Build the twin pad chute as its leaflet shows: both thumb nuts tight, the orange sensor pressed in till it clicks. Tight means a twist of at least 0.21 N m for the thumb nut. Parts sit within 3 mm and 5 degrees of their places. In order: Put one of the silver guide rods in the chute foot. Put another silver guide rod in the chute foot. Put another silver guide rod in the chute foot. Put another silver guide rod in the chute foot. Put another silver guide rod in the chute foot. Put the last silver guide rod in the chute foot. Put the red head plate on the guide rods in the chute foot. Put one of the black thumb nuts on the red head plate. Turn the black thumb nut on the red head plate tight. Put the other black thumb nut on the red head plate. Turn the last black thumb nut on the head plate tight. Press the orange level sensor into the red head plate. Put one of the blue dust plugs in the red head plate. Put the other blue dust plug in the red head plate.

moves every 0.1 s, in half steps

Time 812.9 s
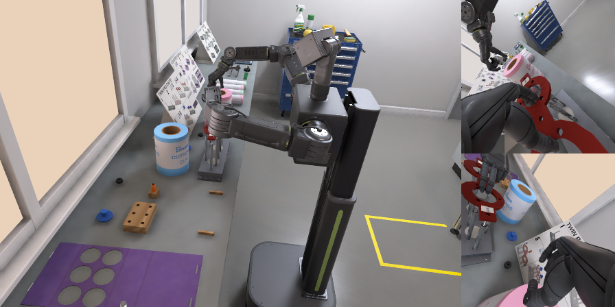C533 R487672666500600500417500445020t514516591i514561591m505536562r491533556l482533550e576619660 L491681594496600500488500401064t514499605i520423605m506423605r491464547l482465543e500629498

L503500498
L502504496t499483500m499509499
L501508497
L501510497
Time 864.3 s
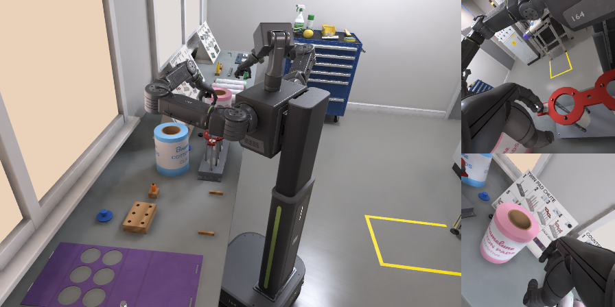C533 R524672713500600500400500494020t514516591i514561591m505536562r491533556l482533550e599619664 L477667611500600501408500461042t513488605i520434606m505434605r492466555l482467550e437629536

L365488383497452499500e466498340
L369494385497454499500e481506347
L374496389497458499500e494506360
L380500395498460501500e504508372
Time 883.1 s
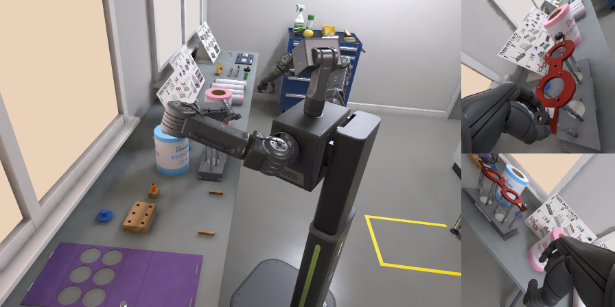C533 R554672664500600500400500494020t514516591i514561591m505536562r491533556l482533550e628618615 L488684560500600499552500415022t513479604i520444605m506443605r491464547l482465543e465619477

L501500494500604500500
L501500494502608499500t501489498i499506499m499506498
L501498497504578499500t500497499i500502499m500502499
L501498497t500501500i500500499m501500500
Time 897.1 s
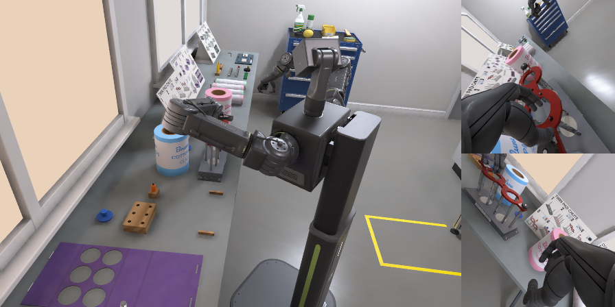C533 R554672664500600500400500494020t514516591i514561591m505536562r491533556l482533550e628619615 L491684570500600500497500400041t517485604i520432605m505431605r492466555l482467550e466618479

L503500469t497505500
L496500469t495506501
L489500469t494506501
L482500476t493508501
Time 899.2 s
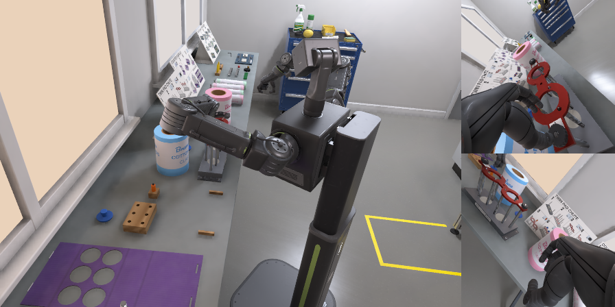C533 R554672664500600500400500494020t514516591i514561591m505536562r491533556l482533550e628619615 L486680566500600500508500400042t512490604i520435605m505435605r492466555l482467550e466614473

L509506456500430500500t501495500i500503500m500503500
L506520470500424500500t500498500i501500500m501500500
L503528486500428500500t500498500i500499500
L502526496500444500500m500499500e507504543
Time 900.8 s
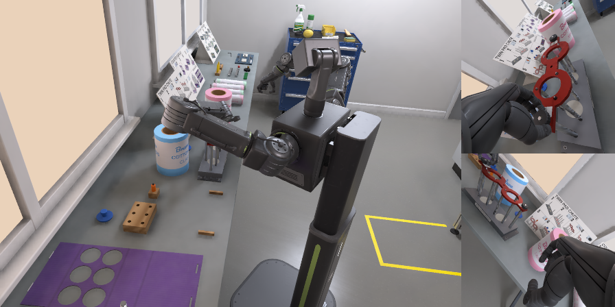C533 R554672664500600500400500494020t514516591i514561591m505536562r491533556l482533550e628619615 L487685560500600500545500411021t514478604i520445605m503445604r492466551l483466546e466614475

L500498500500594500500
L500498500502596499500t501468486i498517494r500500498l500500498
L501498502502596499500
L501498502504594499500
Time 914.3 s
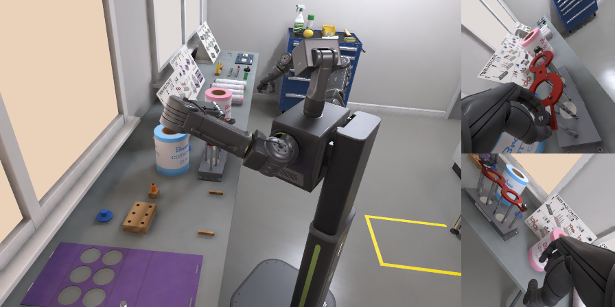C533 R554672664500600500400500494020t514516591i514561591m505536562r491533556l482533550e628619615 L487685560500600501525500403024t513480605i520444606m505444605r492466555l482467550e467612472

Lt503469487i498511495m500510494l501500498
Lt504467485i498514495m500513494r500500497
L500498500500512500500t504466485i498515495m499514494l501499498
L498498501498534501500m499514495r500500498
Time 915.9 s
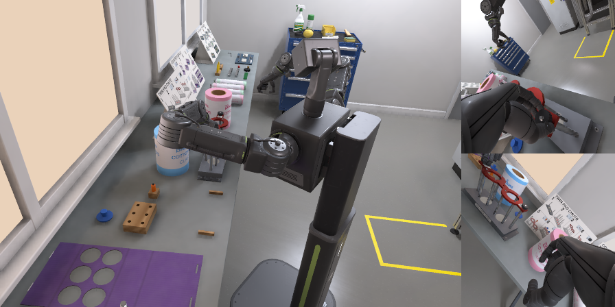C533 R554672664500600500400500494020t514516591i514561591m505536562r491533556l482533550e628619615 L487685561500600500445500416020t520479604i519445604m505447603r492465548l482465543e463625471

Lt494471489i499510497m500507498r500499499
Lt496488497i500504499m500503499
L506498506t500501500i500499500m500499500r500501500l500501500
Lt500501500r500501501
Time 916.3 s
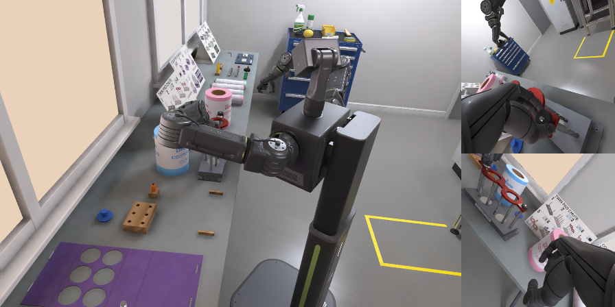C533 R554672664500600500400500494020t514516591i514561591m505536562r491533556l482533550e628619615 L487685561500600500445500416023t520482605i519445604m505447604r492464547l482465543e463625472

Lt500500499i500497500m500497500
Lt499499499i500497500m500497500
Lt498501499i500494500m500494500l500500501
Lt495502500i500492501m500492501r500501502l500500502
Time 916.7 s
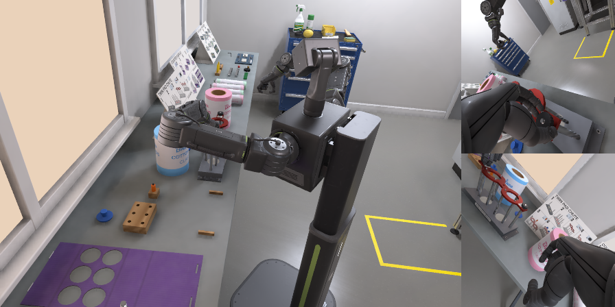C533 R554672664500600500400500494020t514516591i514561591m505536562r491533556l482533550e628619615 L488685562500600500445500417031t520486604i519441604m505444604r492465548l482466543e463625472

Lt492502500i500494501m500493501r500501505l500501502
Lt491500500m500495501l501501505
Lt492499500l500501503
Lt496498500i501500500r500500502l500500503
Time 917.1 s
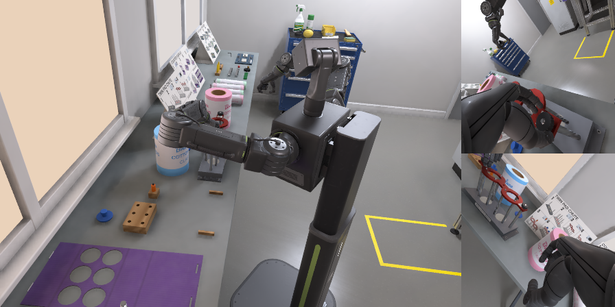C533 R554672664500600500400500494020t514516591i514561591m505536562r491533556l482533550e628618615 L488685562500600500445500417039t511488604i519436605m505436605r492466553l482467547e463625472

Lt500498500
Lt502499500r500500502l501500502
Lt503499500
L501498497
hold
L501498497500494500500t501497500i500501500
L499498496500480500500t501488498i499506499m500504499r500500499l500500499
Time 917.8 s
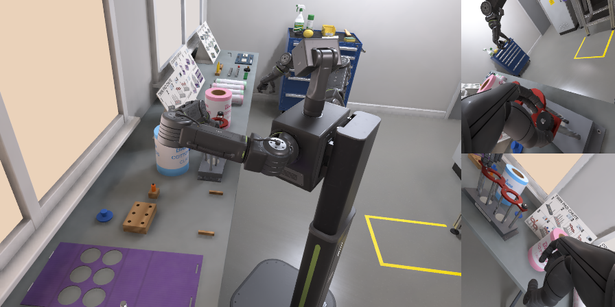C533 R554672664500600500400500494020t514516591i514561591m505536562r491533556l482533550e628619615 L488685562500600500445500416038t512487604i520436605m505436605r492466555l482467550e463625472

L500498493500458500500t502478495i499511498m500509498r500500498l500500498
L499498491500432500500t503472492i498514497m499513497r500500497
L502498492500420500500t501501501i500497501m500498502r500500501l500501501
L506496494502426499500i501493501m500494502l500500501
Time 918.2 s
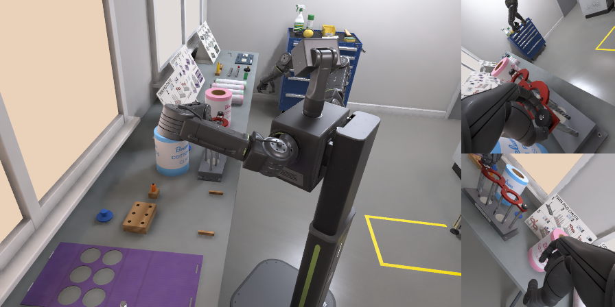C533 R553672664500600500400500494020t514516591i514561591m505536562r491533556l482533550e628619615 L487685561500600500476500403022t509478603i519443605m505445603r492466553l482467548e465615471

L505496497502444499500t504500501i500500501m500498502l500500502e514462507
Lt504482495i499509498m500509497r499500499l500500499
Lt504469489i498517496m500516495r500500497l500500498
L499498496501496502500t505465486i498516495m500515494
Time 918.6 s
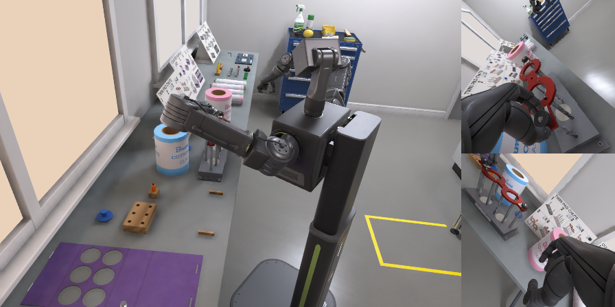C533 R554672664500600500400500494020t514516591i514561591m505536562r491533556l482533550e628619615 L487685561500600500500500400022t512479604i519444605m505445604r492466554l482467548e467611471

Lt504466486i499516495m499514494r500500498l501500498
Lm499515494r500500498l501499498
L502498499500508500500r500500498
L500498500500530500500t505466485r500500498l500500498
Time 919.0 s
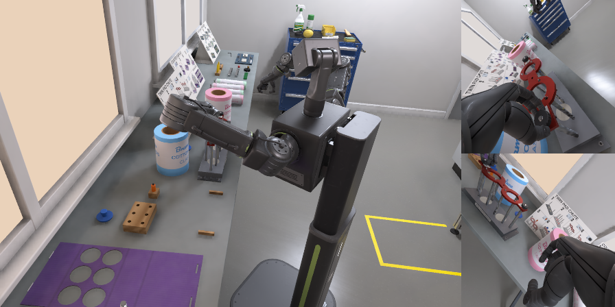C533 R554672664500600500400500494020t514516591i514561591m505536562r491533556l482533550e628619615 L487685561500600500500500400021t511479604i521445605m505446604r492466551l483466546e467610471

L501500502500552500500
L502498503500564500500t504469487i497514495m499512494r500500498l500500498
L503498505500570500500t503466484i497515494m499513494
L505498504502572499500r500499498
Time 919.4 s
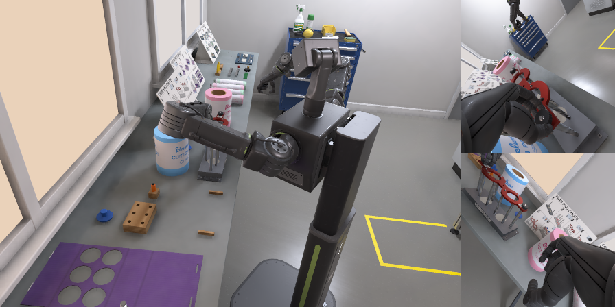C533 R554672664500600500400500494020t514516591i514561591m505536562r491533556l482533550e628619615 L487685561499600499468499405020t518479604i520445605m504448603r492467549l482466544e465617471

L508498504502574499500t498466485m500510496l500499499
L509498503502572499500t495466485
L509498503502564499500
L511498502502542499500t490466485m501506497r499499499
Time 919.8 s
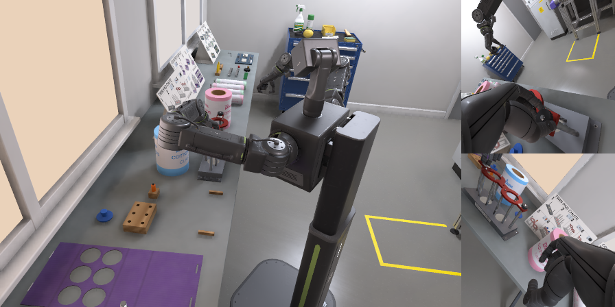C533 R553672664500600500400500494020t514516591i514561591m505536562r491533556l482533550e628619615 L487685562499600500433499426018t524479604i520446604m504452603r492466548l482465543e463628473

L510496501502522499500t487466485e501512516
Lt484466485e501502509
hold
Lt482466484r500499500
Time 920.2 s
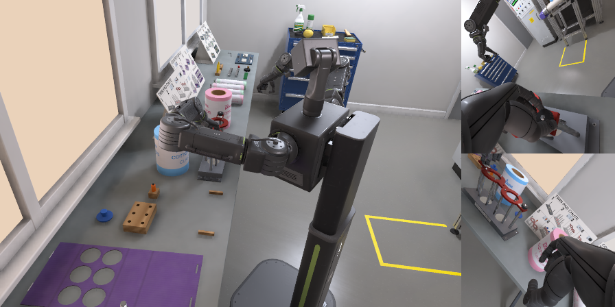C533 R553672664500600500400500494020t514516591i514561591m505536562r491533556l482533550e628619615 L487685562500600500427500432017t525479604i520446604m504452603r491465547l482465543e463630475

Lt489469487i498512496m500503498
Lt494486497i499505499m500501499
Lt500501500i501500500m500499500r500501500
Li501499500
Lt499502500i501498500m500498500
Lt499500500i500497500m500498500
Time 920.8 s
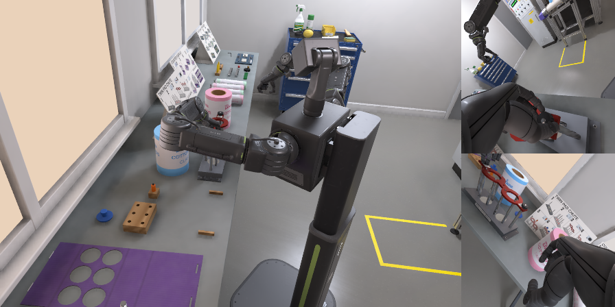C533 R554672664500600500400500494020t514516591i514561591m505536562r491533556l482533550e628619615 L488684562500600500426500432023t526484604i520445604m504451603r492465547l482465543e463630475

Lt499501499i500495500m500494500
Lt493504500i500491501m501487502r500500502l500502502
L501500497t492504500m501488502r500501505l500501504
Lt490503501i500496501m501491502r500501504
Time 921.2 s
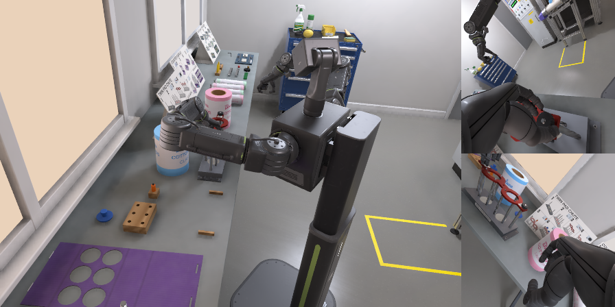C533 R554672664500600500400500494020t514516591i514561591m505536562r491533556l482533550e628618615 L488685562500600500426500433037t522487604i520436605m505440605r492466549l482467545e463630475

Lt488501500l500500502
Lt493498500m500498500r500499503l500500501
Lt497498500r500500504l500500501
Lt500498500m500499500
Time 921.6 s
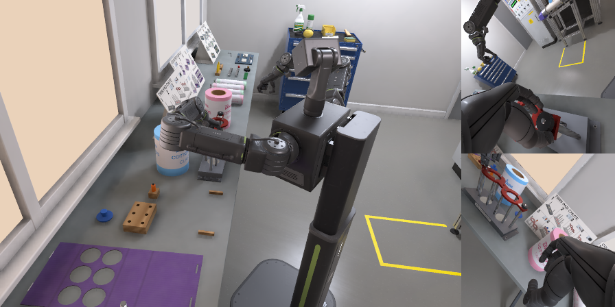C533 R554672664500600500400500494020t514516591i514561591m505536562r491533556l482533550e628618615 L488685562500600500426500433039t512488604i520436606m505436605r492466553l482467547e463630475

Lt501498500l500500501
Lt500498500l500500501
Lt500497500l500500501
L501494497l501501502
L501486497
L501472497t500499500i500504500m500504500
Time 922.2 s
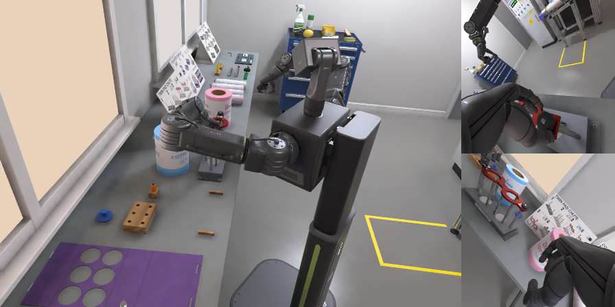C533 R554672664500600500400500494020t514516591i514561591m505536562r491533556l482533550e628618615 L488684562500600500426500433039t512487605i520436606m505435605r492466555l482467550e463630475

L499456496t501492499i500505499m500504499
L493450490500496500500t502480496i499510498m500509498r500500498l500499498
L477464479500490500500t503469490i498515496m500514495l501500498e500478478
L458482465500480500500t499503501i500498501m500499501r500500501l500500501
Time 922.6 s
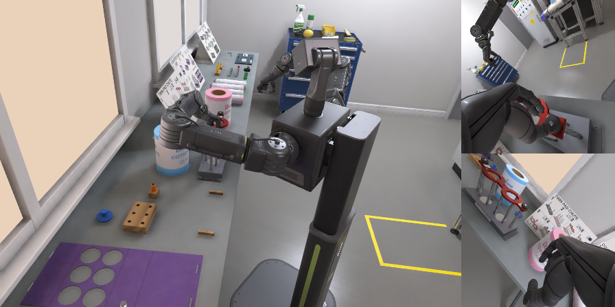C533 R554672664500600500400500494020t514516591i514561591m505536562r491533556l482533550e628618615 L487677561500600500428500431011t514469601i519446604m505445603r492466554l482467548e463626473

L438496450500472500500r500500501
L419502436500462500500l500500501
L400506422500454500500e500500409
L384514411500448500500e504506401
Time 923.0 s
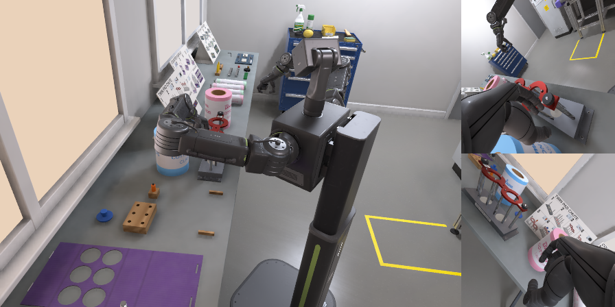C533 R554672664500600500400500494020t514516591i514561591m505536562r491533556l482533550e628619615 L474677552500600501443500418029t512481605i520440606m505439605r492466555l482467550e462626460

L372528400500446500500e509514401
L365550397500446500500e511526409
L367576396500452500500e511538423
L378596406498460501500
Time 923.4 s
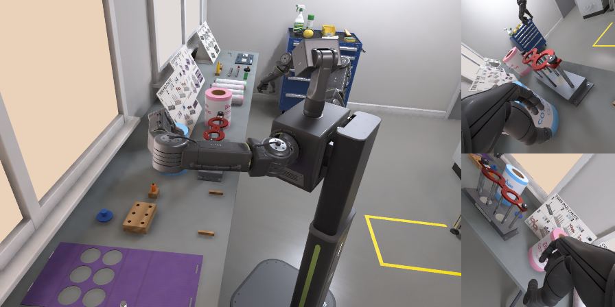C533 R554672664500600500400500494020t514516591i514561591m505536562r491533556l482533550e628619615 L451685535501600501471501404030t512482605i520439606m505439605r492466555l482467550e464629443

L396604418498470501500
L414604432498478501500
L434592448498486501500
L452574460499490503500
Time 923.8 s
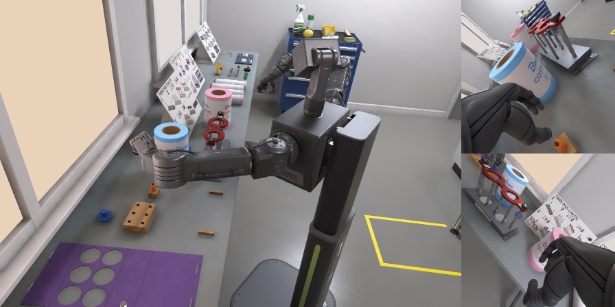C533 R554672664500600500400500494020t514516591i514561591m505536562r491533556l482533550e628619615 L435702523501600500486500401030t512482605i520439606m505439605r492466555l482467550e464638438

L468550473
L481532482
hold
hold
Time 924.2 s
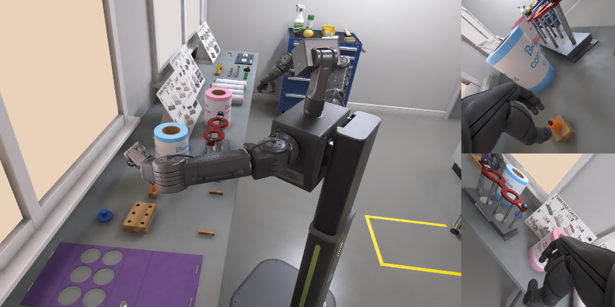C533 R554672664500600500400500494020t514516591i514561591m505536562r491533556l482533550e628619615 L430709519500600500489500401030t512482605i520439606m505439605r492466555l482467550e465642438

hold
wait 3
L503498501
hold
hold
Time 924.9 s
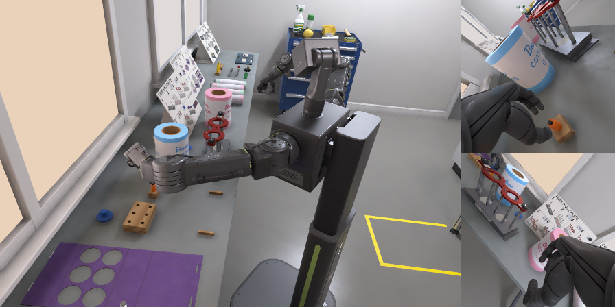C533 R554672664500600500400500494020t514516591i514561591m505536562r491533556l482533550e628619615 L430709520500600500489500401030t512482605i520439606m505439605r492466555l482467550e464642438

hold
L498510501
L498524504e497504514
L499544503
